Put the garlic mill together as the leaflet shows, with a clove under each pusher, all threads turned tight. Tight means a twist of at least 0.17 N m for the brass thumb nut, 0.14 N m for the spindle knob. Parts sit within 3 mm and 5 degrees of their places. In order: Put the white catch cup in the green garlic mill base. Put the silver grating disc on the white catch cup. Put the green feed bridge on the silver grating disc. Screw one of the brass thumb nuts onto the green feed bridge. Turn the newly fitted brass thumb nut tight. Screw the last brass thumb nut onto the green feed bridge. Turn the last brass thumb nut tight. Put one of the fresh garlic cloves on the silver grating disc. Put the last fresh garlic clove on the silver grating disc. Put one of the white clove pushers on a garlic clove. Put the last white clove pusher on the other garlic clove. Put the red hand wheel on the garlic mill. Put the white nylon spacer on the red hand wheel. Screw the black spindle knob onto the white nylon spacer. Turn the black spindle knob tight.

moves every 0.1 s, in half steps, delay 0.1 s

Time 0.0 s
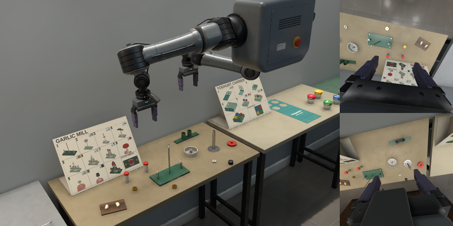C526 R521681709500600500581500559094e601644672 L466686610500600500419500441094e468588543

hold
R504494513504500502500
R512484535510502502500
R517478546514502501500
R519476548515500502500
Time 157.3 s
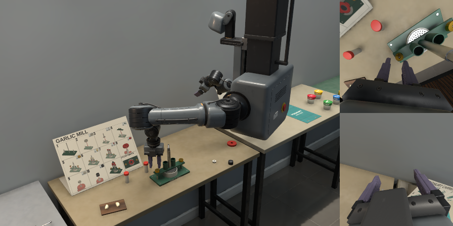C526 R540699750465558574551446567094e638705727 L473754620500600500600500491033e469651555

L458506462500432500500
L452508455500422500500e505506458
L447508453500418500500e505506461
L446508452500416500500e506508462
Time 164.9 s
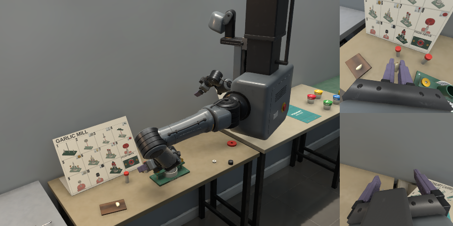C526 R540699750466558574551446567094e638705726 L457748608430558541559515579015e480660519

L527486530511540515500e523522469
L529488530511540515500e524518467
L529488530511540512500e526512466
L530488527512538511500e523506469
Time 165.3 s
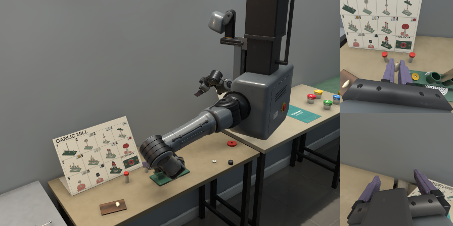C526 R540699750465558574551446567094e638705726 L463745614440547565578518560015e485665513

L530490527511538509500e521506473
L530490527512538508500e518506478
L531490526514538506500e515506484
L531490523514538506500e511504488
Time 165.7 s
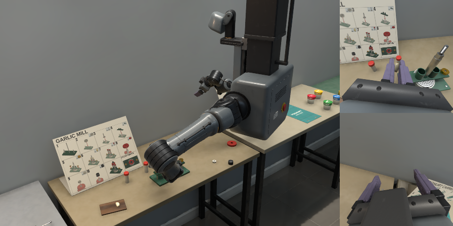C526 R540700750466558574551446567094e638705726 L469742620458537583591519537015e489666507

L531488523514538506500e500500500
L531488523512538505500
L530488524514536504500
L530490522513536502500
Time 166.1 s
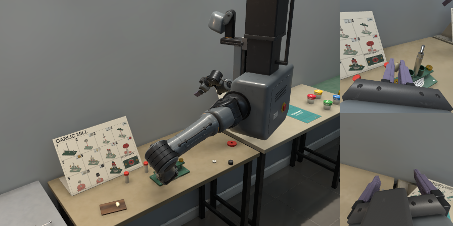C526 R540699750466558574551446567094e638705727 L476739625483526595597521512015e490667506

L530490519513534502500
L526490517511530501500
L520494514508524500500
L514496509507516502500
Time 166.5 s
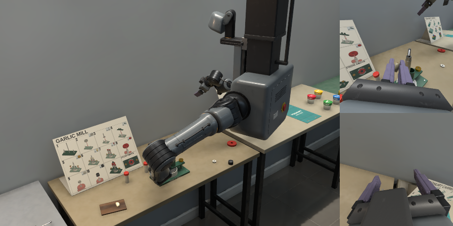C526 R540699750466558574551446567094e638705727 L482737629506517598597522490015e487668510

L511498506506512500500
L511502506504512499500
L511510506504512499500
L511518506504512499500
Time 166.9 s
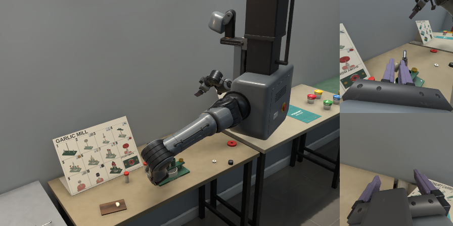C526 R540699750466558574551446567094e638705727 L485738631517513598595523480015e485670514

L507532505503510500500
L505540503503506500500
L503530500
L500512500
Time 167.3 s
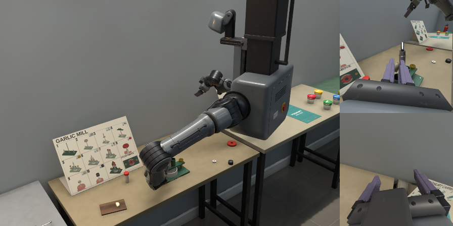C526 R540699751466558574551446567094e638705727 L487744632522511597594523476015e483674518

hold
hold
hold
hold
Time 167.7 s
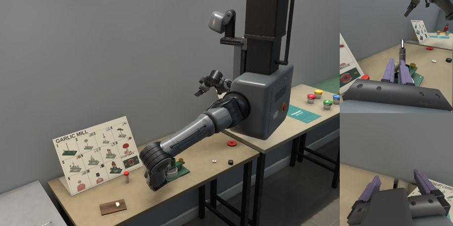C526 R540699750466558574551446567094e638705727 L486745632522511597594523476015e483675519

hold
L500510497
L502518496
L501520499
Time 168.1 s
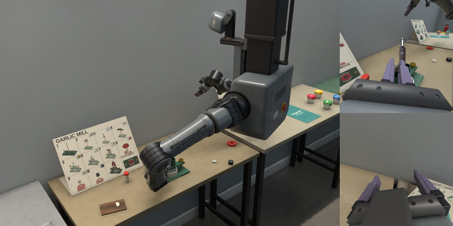C526 R540699750466558574551446567094e638705727 L486747631522511597594523476015e483675519

L500516500
L500510500
hold
hold
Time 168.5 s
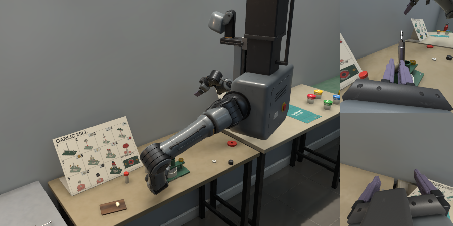C526 R540699750466558574551446567094e638705727 L487749631522511597594523476015e483678520

hold
L500498500499500499518
hold
L500500500
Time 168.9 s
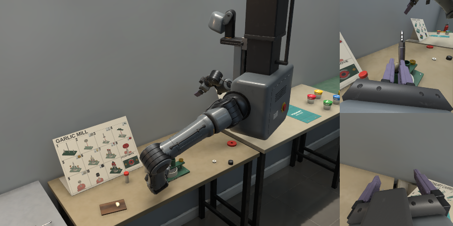C526 R540699750466558574551446567094e638705727 L487749631522511597594522476015e483677520

hold
hold
hold
hold
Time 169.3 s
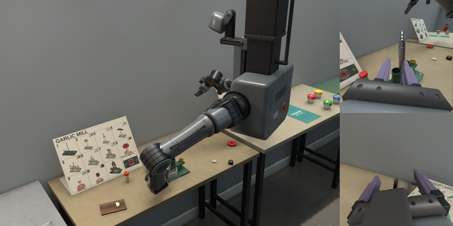C526 R540699750466558574551446567094e638705727 L487749631522511597594522476033e483677520

hold
L500490500
L500470500
L492464494499498501500
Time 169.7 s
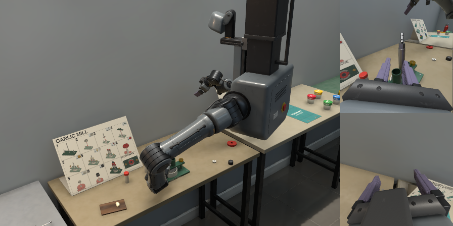C526 R540699751466558574551446567094e638705727 L487747631522511597595522476033e483677520

L480472483497494500500
L466490468495488497500e508476476
L448508450490482495500
L429520435489476494500
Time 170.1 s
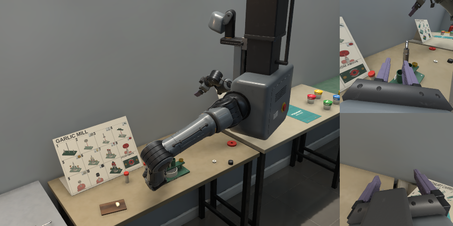C526 R540699751465558574551446567094e638705726 L481743626516514598596520482033e485671515

L418526423488472492500
L413528417485470492500
L411528416485470489500
L413528414487470488500
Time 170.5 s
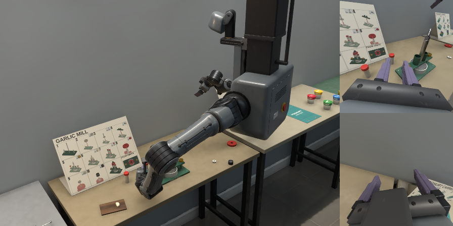C526 R540699750465558574551446567094e638705726 L463749609496524597599513501033e490668507

L411528416488468489500
L413528414488468489500
L414528416487470488500
L418526420489474488500
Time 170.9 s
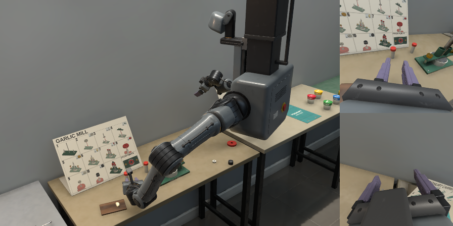C526 R540699750465558574551446567094e638705726 L441756587474536590597504526033e494666502

L430522431491476490500
L449522449493482493500
L469522469496488496500e489506512
L485520486
